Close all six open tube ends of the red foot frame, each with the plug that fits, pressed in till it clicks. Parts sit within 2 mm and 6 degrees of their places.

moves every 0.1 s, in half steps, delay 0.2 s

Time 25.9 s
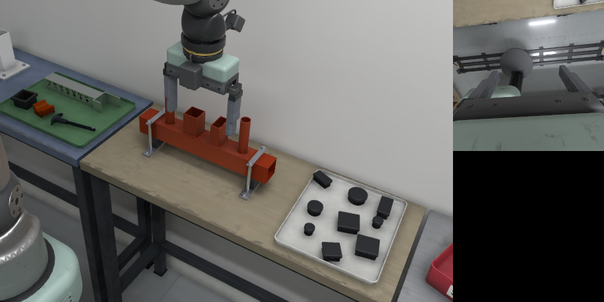C539 R496625434500600500586500448110e423538388

hold
B500496500
B500485500
B500471500
B501458501
B501449501
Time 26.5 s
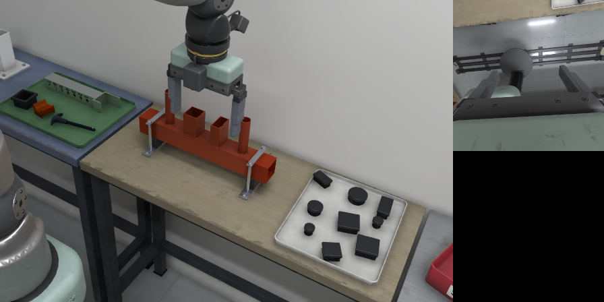C539 R501625431500600500586500448110e429538385

B500443501
B501441501
B501443501
B500449500
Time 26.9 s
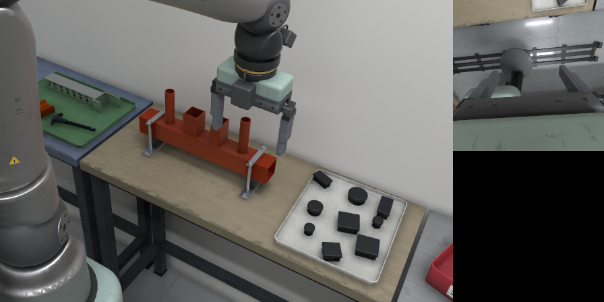C539 R522625419500600500586500449110e450538373

B500458500
B501470500
B501485501
hold
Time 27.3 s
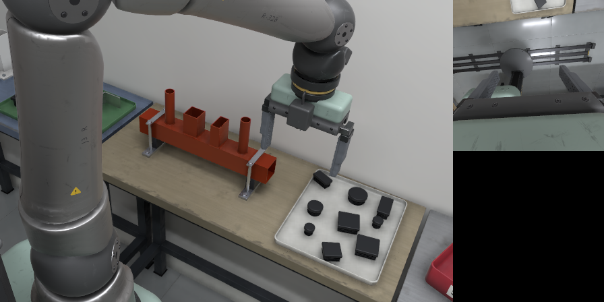C539 R539625409500600500586500449110e466538363

hold
hold
hold
hold
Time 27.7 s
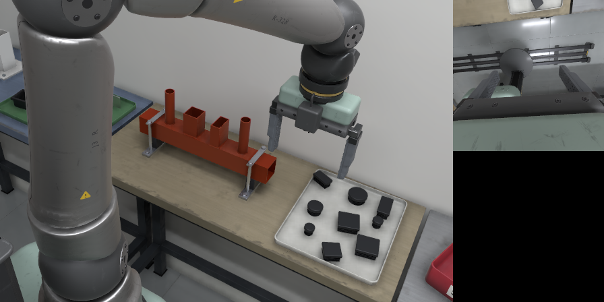C539 R539625409500600500586500449110e467538363

hold
R509510505500506500500
R516522511501512497460
R528536518502518495460
R536548521502524495460
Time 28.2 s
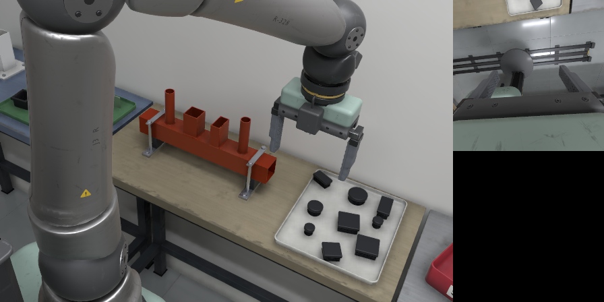C539 R541627410501600500584500445110e467538367

R543560527503528492486
R546564530503532492500
R545566528503534492500
R546570530502534490500
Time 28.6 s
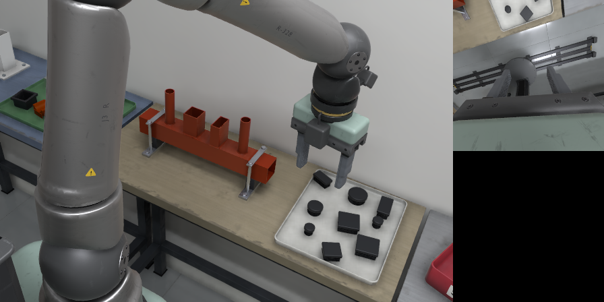C539 R550640416506600501570497429066e470541387

R545568528504534489500
R546566530505534491500
R546568530505534491500
R546568530503532492500
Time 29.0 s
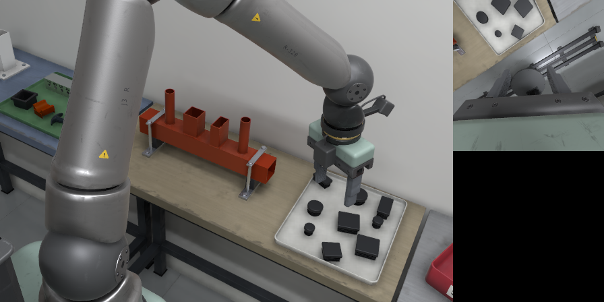C539 R560655422512599501549495413066e478549405

R547566527503532492500
R545566528504534489500e531556565
R545566528504534489500
R546566530503532492500
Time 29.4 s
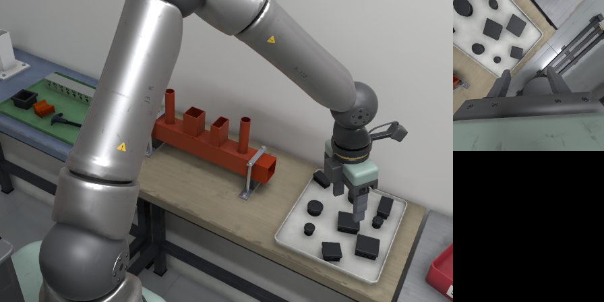C539 R571670428519598499525495403066e486560420

R547568527503532492500
R545568528505534491500
R544568529505534491500
R542568525503532492500
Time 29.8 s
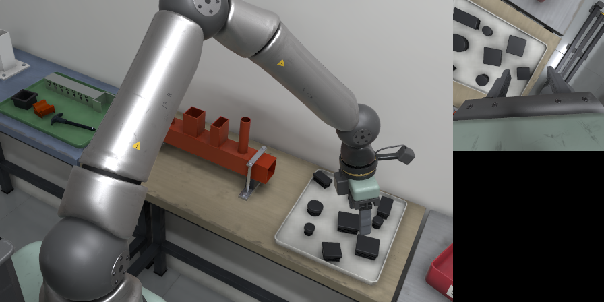C539 R581685434524597496499496400066e494575432

R537564523503530492500
R532556518503526492500
R524542514502520495500
R514530507500514496500
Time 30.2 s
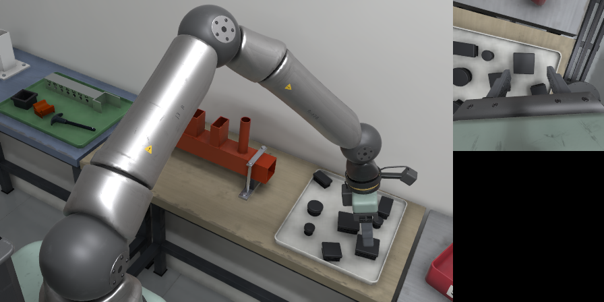C539 R589699439528596492476499403066e499591441

R505516502
hold
R500500500502500499500
hold
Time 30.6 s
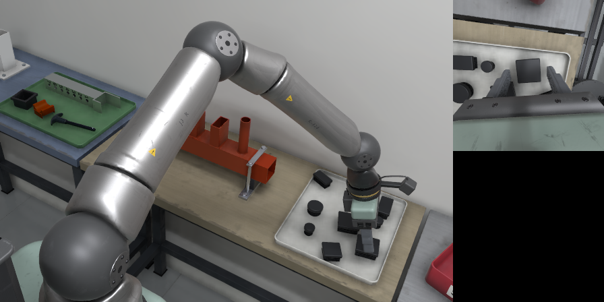C539 R591704440529595490469500405066e500596443

hold
R501510502e501514506
R501524502
R501526502
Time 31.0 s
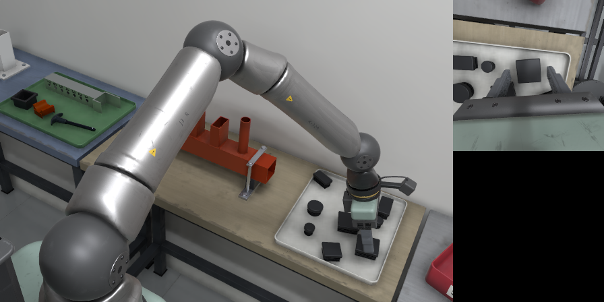C539 R591704440530595491469500405066e500597443

R499520498
R500512500
hold
R500500500
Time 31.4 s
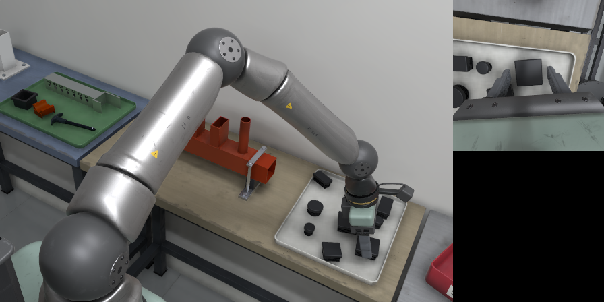C539 R591709441530595491469500405066e501600444

R499500498500500500471
R500500500
hold
hold
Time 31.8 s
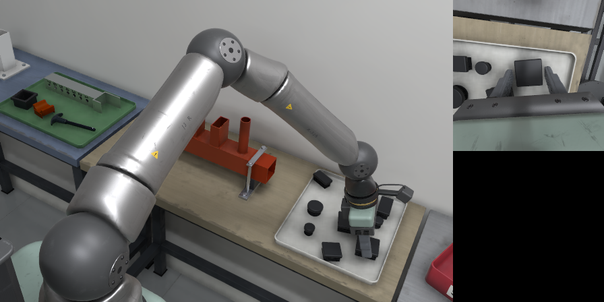C539 R591709441530595491469500405049e501600444

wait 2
R498492501502502505500
R496484502505502511500
R492474501508502518500
R484466503511502526500
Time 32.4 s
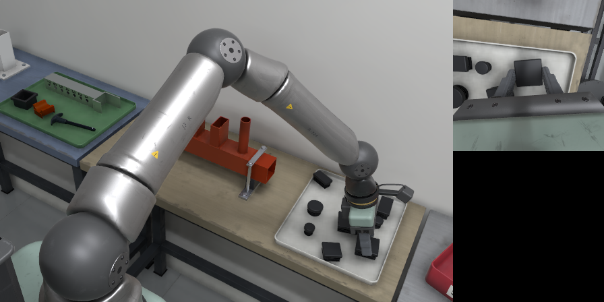C539 R591708441527596492468501405049e502598442

R472462506511504530500
R462464508512504532500
R455472516515504533500
R452480524516504535500
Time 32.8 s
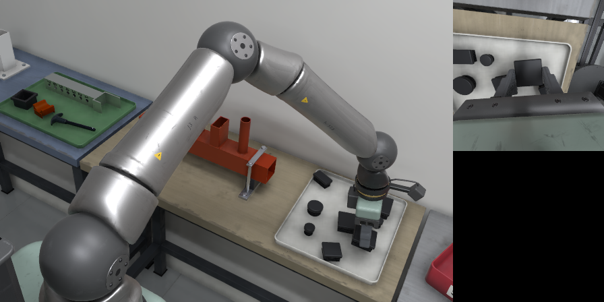C539 R586701442508600499466502406049e507591436

R453484532516504535500
R456488539516504535500
R460492542515504533500
R460496542515504533500e525520493
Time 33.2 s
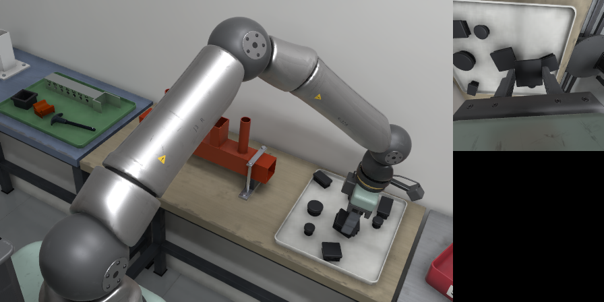C539 R576696448483598511462504407049e512589431

R461500544515504533500
R461502546515504533500
R463502545516504535500
R465504544516504535500
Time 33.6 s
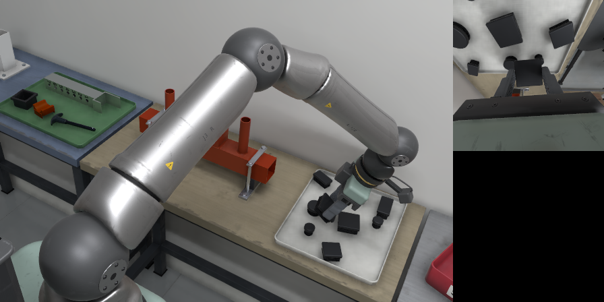C539 R567695457460589522459504409049e518594429

R467506543515504533500
R467506543517504532500
R465508544517504532500
R467508543515504533500
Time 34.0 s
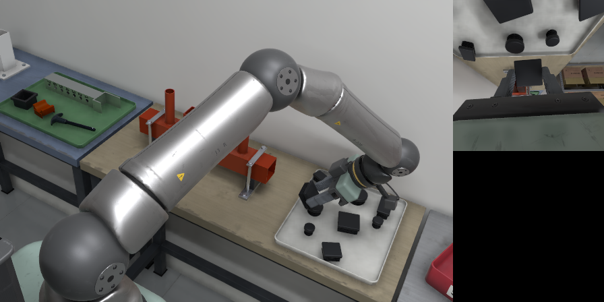C539 R559696467440573533455503411049e525603427

R467506543516504535500
R468504541515504533500
R470502535513504529500
R473502532512504527500
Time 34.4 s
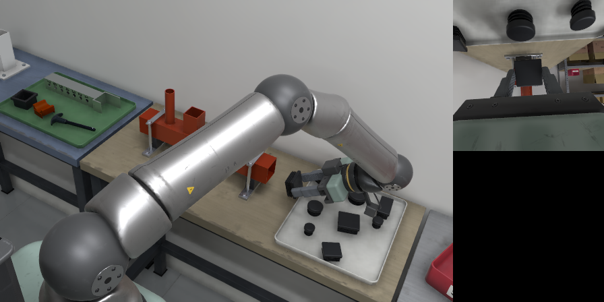C539 R552698477425551542452502412049e530614425

R478502523510504522500e505534502
R482500514507502515500
R490498507
hold
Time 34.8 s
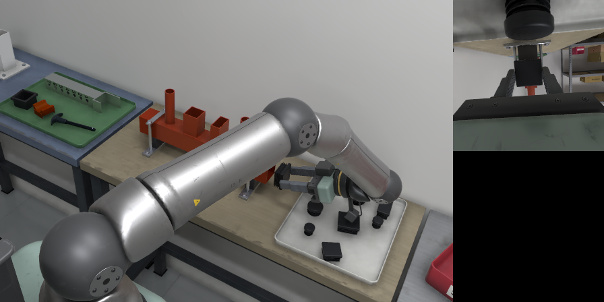C539 R546698483418533548450500414049e532621425

hold
hold
R493500503
R484502509
R481502511
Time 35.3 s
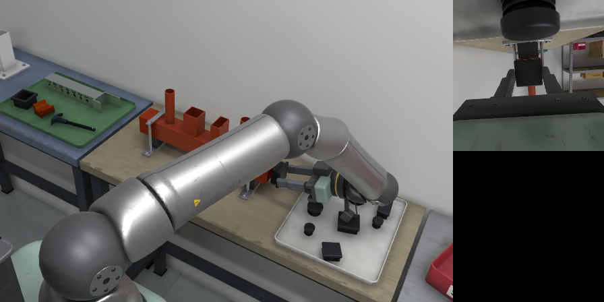C539 R546698484418531548450500414049e532621426

R481500511
R481498511
R477498512
R471498518
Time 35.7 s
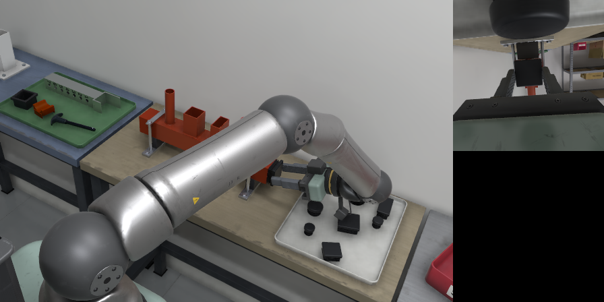C539 R542698486418531548450500414049e530619427

R460498524
R459498525
hold
hold
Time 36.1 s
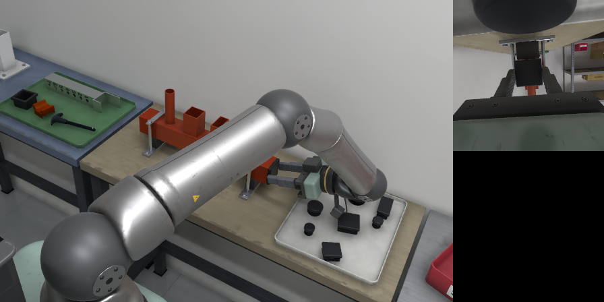C539 R540698487419532548449500414049e529617428

R484498509
R505498496
R506498495
hold
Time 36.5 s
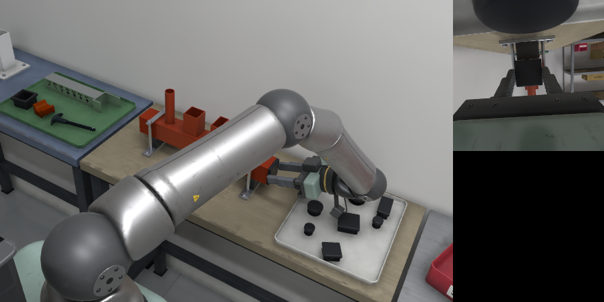C539 R540698487419532548449500414049e529618428

hold
R503498497502498504516
hold
hold
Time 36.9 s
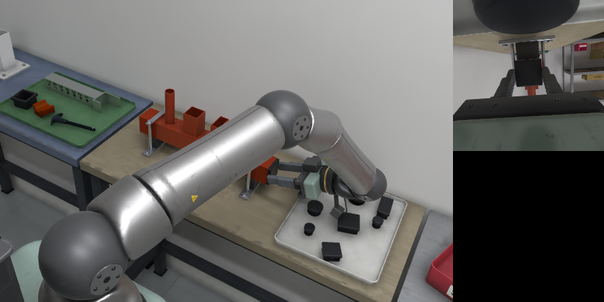C539 R540698487418532548449500414051e530618427

hold
hold
hold
R507502497500498496500
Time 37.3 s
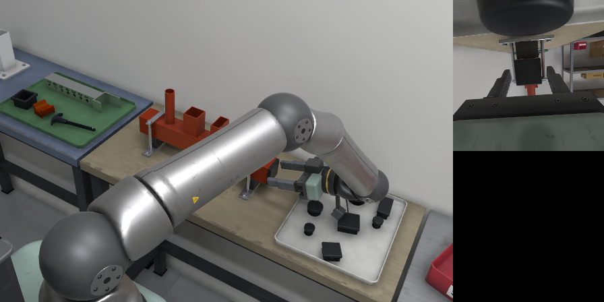C539 R541698486418531548450500414065e530619427

R514504492500494489477
R522504486499488483500
R530504480501484478500
R539504478501482473500
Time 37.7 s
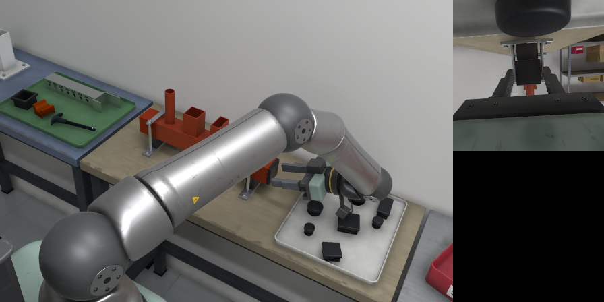C539 R544699484418537544454503411042e530619427

R542504477500480471500e496504506
R545504478500480470500
R546504480500480470500
R547502479500480470500
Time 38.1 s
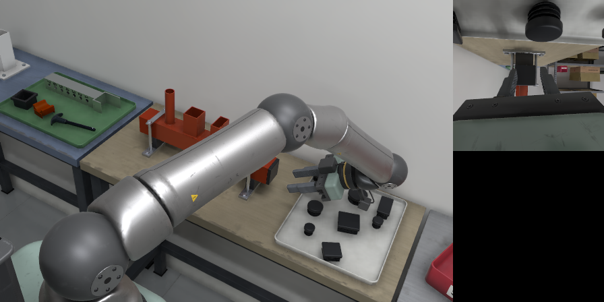C539 R553700479422554532469512406042e530619427

R547504479500478470500
R547504479500478470500
R548504481500480470500
R550502480500480470500
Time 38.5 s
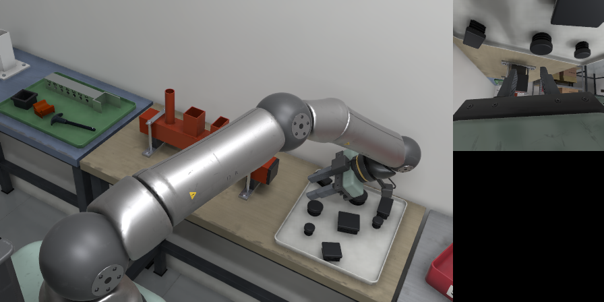C539 R564700474433571520488517402042e530619427

R550502480500480470500
R548502481500480470500
R548502481500478470500
R551502482500478471500
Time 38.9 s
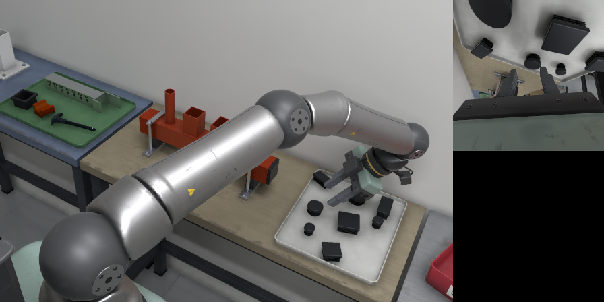C539 R575701470449585511507517402042e529617428

R553502481500480470500
R550502480500480470500
R549502482500480470500e483484512
R551504482500480470500e484488514
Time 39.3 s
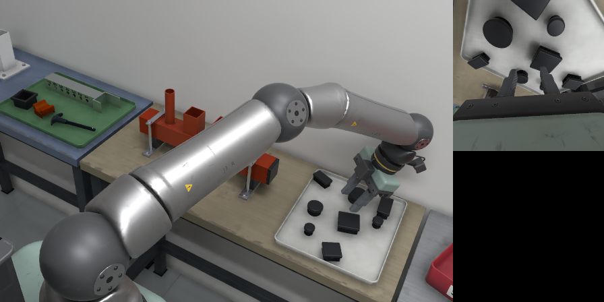C539 R586701465468595504527513405042e527614429

R551504482500480470500
R547504483500482471500
R541506488500484476500
R529510491500486480500
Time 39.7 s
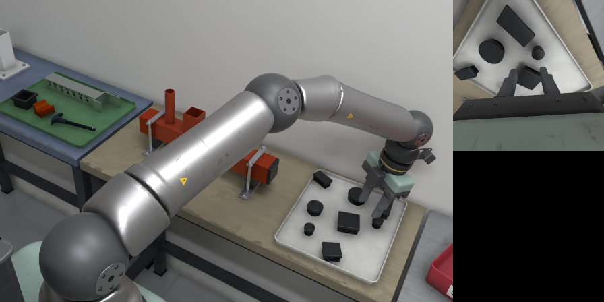C539 R597702461489599500543505410042e524611431

R516512493501490487500
R507506497
R503502501499500498500
hold
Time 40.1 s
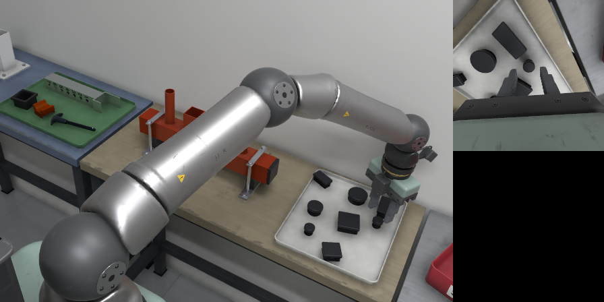C539 R601704460500600500550500413042e523610432

hold
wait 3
R498500501
hold
hold
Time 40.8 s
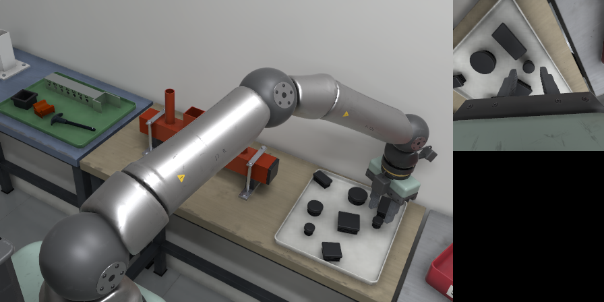C539 R601704460500600500549500413042e523610432

hold
R500514500
R500526500
R500528500
R500520500
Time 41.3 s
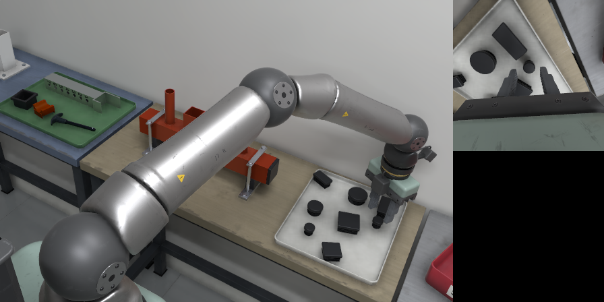C539 R601706460500600500549500413042e523612432

R500512500
hold
hold
R500500500500500500471
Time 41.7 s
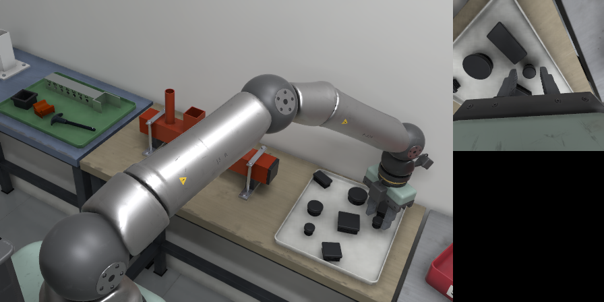C539 R601710460500600500549500413042e524614432

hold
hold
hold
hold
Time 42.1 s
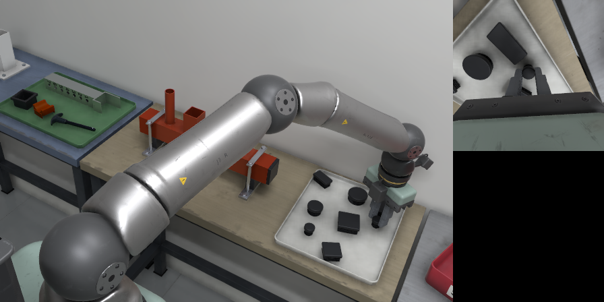C539 R601710460500600500549500413022e524614432

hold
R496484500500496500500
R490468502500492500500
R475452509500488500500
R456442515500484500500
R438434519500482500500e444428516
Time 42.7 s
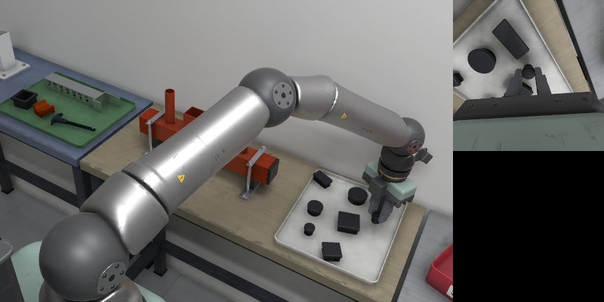C539 R599704461500600500554500416023e521608433

R427436522500480500500e435428516
R422440526498478501500e434432510
R420440527498478501500e436436504
R422440531498478501500e437440502
